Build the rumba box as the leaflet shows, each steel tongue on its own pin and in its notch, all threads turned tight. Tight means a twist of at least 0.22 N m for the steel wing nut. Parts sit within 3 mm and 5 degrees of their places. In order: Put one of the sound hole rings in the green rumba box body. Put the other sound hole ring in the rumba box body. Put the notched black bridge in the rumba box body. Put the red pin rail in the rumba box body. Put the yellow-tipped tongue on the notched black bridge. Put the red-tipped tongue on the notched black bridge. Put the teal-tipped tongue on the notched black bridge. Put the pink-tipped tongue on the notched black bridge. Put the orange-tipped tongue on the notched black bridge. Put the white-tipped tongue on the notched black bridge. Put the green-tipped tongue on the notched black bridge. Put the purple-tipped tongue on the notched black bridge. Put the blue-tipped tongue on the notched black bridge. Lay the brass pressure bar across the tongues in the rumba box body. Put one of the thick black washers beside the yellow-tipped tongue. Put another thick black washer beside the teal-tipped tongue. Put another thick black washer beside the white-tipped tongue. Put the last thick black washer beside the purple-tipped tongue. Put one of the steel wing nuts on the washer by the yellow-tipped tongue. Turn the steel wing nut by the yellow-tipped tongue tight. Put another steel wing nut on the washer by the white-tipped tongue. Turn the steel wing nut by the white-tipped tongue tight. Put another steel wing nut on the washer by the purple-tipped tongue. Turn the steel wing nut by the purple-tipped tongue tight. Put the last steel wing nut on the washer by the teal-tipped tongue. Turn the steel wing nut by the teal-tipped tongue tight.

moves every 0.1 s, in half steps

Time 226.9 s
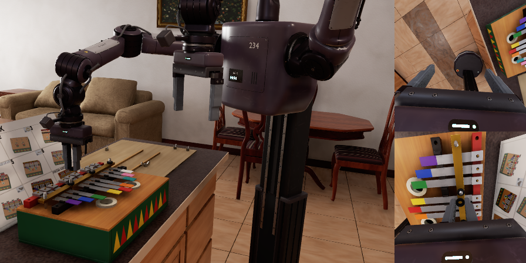C515 R414596498501600501405500532018e444504561 L501540440500600500437500578110e577456443

R488496460
R498496490
hold
hold
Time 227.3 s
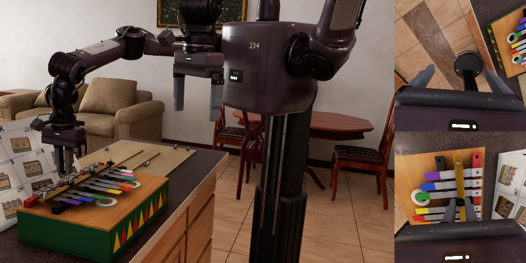C515 R412596492500600501405500532018e447505554 L501540440500600500437500578110e577456442

hold
hold
R502500502
R501500504
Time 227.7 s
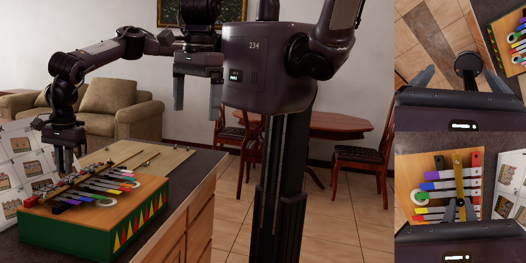C515 R411596492500600500405500532018e447505554 L501540440500600500437500578110e577456443

hold
hold
R503498505
hold
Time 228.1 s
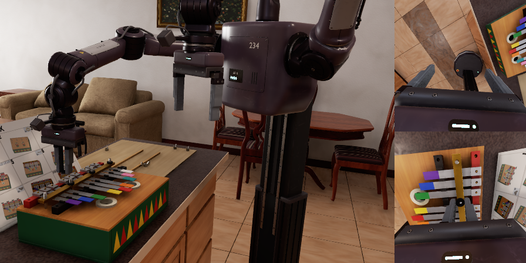C515 R411596492500600500405500532018e447505554 L501540440500600500437500578110e577456443

B503502500
B511507500
B520513499
B526517499
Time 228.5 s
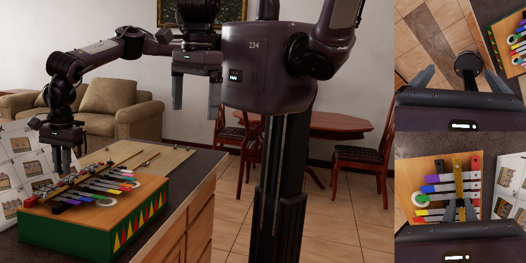C515 R411596490500600500405500532018e446505549 L500539439500600500437500578110e575456438

B526518500
B520513501
hold
hold
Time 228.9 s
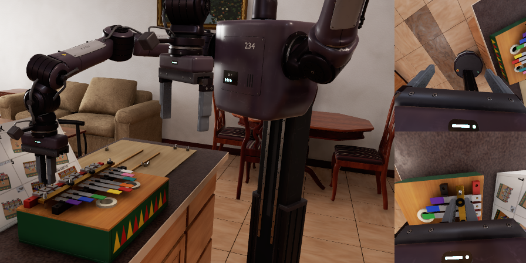C515 R406597475500600502405500532018e442505540 L496542422501600501437499578110e572456428

hold
hold
hold
hold
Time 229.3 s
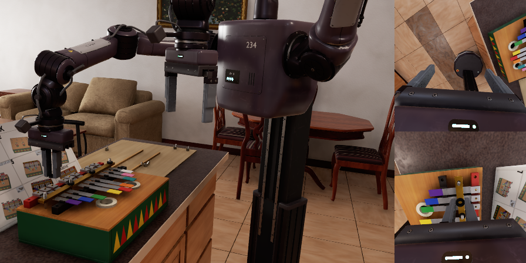C515 R407595481500600500405500532018e442505541 L497539429500600499437500578110e572456429

hold
hold
hold
hold
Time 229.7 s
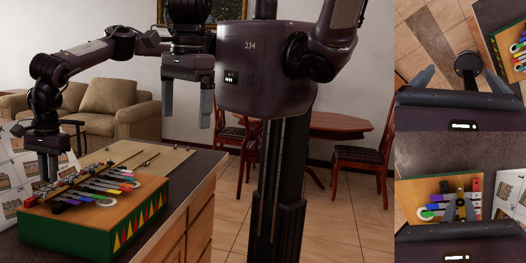C515 R407596477500600501405500532018e442505540 L496541425500600500437500578110e572456428

R500496498 L503496509
R497500481
R494502475
R494502475
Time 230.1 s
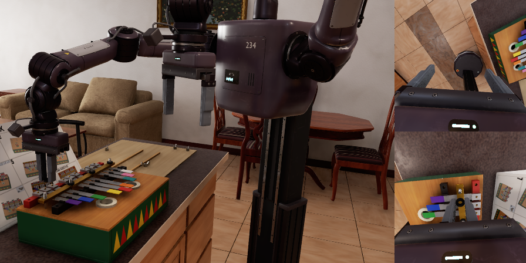C515 R406596475500600500405500532018e445506534 L496540427500600500437500578110e572456428

R500498486
L505498505
hold
hold
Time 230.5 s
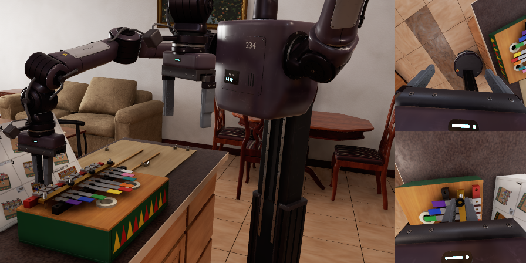C515 R405596472500600501405500532018e447507532 L497540426500600500437500578110e572456428

R503500507
hold
R504508503
R503518505
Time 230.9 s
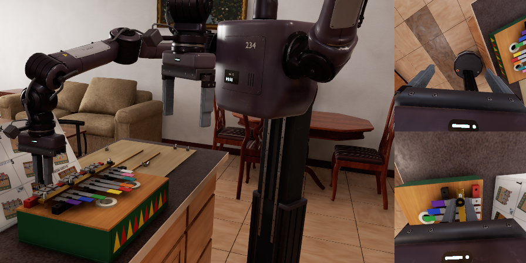C515 R405597472500600500405500532018e447507531 L496540426500600500437500578110e572456428

R505526509
R505524509
R505522507
R503518505
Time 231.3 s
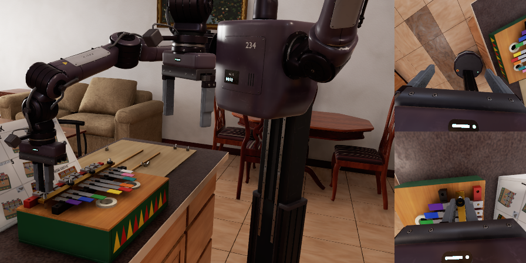C515 R405602473500600500405500532018e447511531 L497540426500600500437500578110e572456428

R504518503
R504522503
R503520505
hold
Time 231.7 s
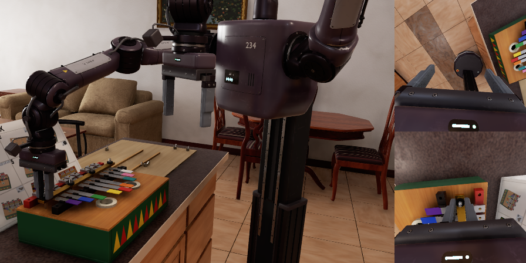C515 R405607473500600501405500532018e449514529 L497540426500600500437500578110e572456428

hold
hold
R505502505500500500510
hold
hold
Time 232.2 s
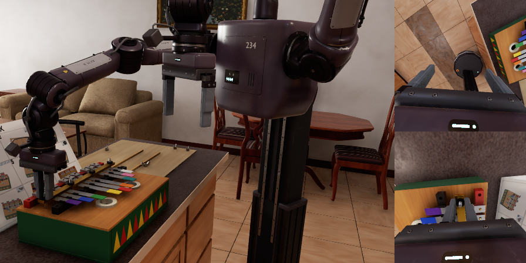C515 R405607473500600500405500532019e449514529 L497540426500600500437500578110e572456428

hold
hold
hold
hold
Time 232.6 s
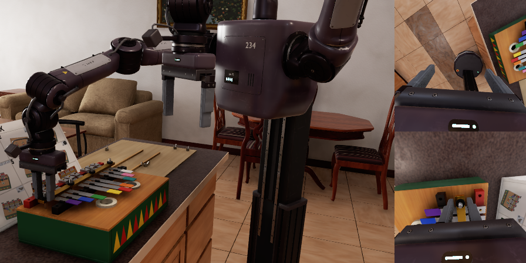C515 R405608473500600501405500532028e449514529 L496540426500600500437500578110e572456428

hold
R505496505
R507496505
hold
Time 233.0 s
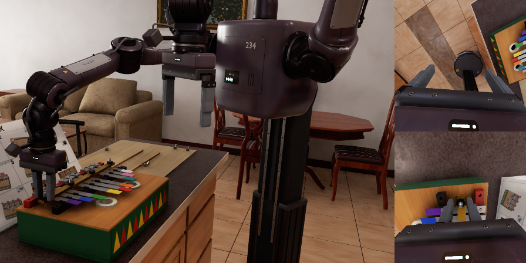C515 R405607473500600500405500532028e449514529 L497540426500600500437500578110e572456428

hold
hold
R505474509
R506452515500498500500
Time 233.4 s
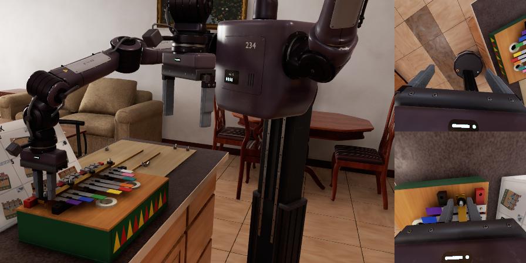C515 R406605473500600501405500532028e448512531 L496540426500600500437500578110e572456428

R512452538500494500500
R521464564500490500500
R526474585500486500500e461468597
R528482597500484500528e470470603
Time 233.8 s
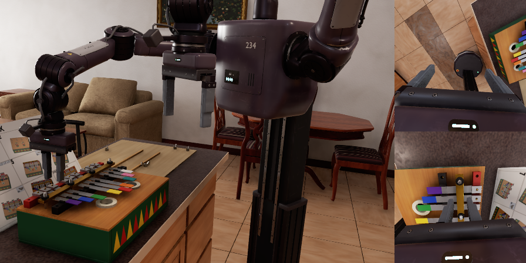C515 R408597482499600500404499527028e439504549 L497540426500600500437500578110e572456428

R531490602500482498500e481476600
R533496604500482498500
R533498602500482500500
R533498602500482500500
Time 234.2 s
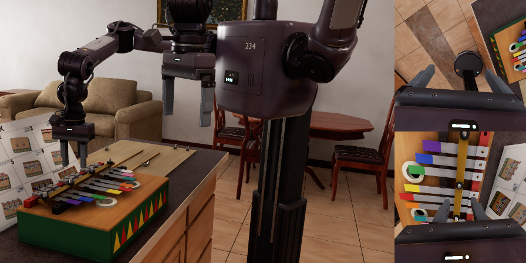C515 R415596507499600500401499512052e437501574 L496540426500600500437500578110e572456428

R533498604500482498500
R533498604502482498500
R531500604502482500500e527498593
R531500604500482500500
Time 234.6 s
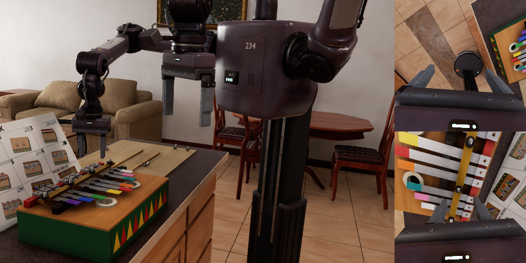C515 R422596530499600500400499498056e441501597 L496540426500600500437500578110e572456428

R533500602500482498500
R533502602502484498500
R531506602502484500500
R531512602500482500500
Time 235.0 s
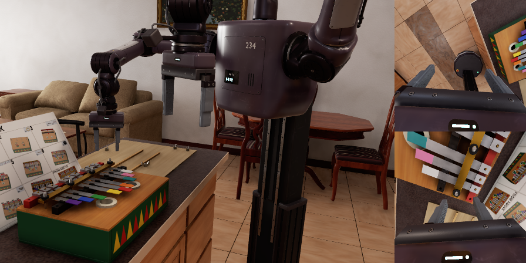C515 R428597553500600500401500485056e454506618 L496540427500600500437500578110e572456428

R532520600500482500500
R532524598500482500500
R532530596500484500500e579516556
R530534596502484500500e574502545
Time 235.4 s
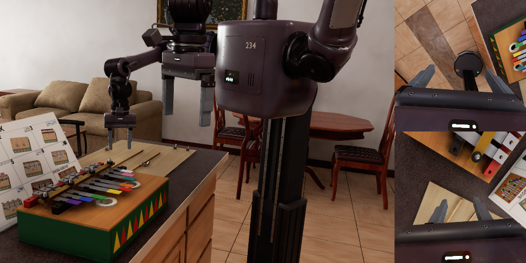C515 R435602575500600499404500472056e472512634 L496540427500600500437500578110e572456428

R528536597502482500500e577496542
R528536595500482500500
R530538596500484500500
R530536596500484502500
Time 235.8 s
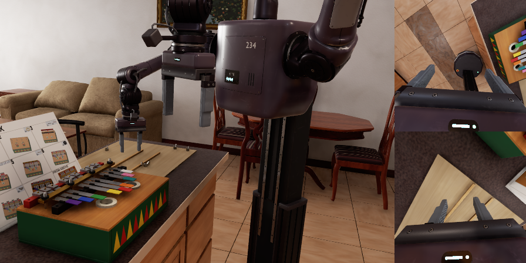C515 R441611596500600500408500460056e490511642 L496540426500600500437500578110e571456428

R530536596500484502500e566494516
R530536594500486500500e555494512
R529536593500488500500e544492507
R529536591502490500500e535490507
